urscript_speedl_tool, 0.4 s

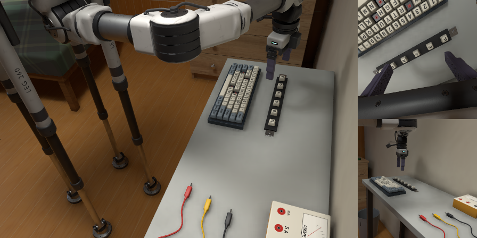R 250 545 768, 0 100 1, 61 -1 79, 102. Base. Camera 662, -6 69 72, 100 9 0

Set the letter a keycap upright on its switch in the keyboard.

speedl(in_tool([-0.037, -0.014, 0.131, 0.03, 0.00, -0.61]), a=5)
rq_move(179)
set_base([0.000, 0.000, 0.000])
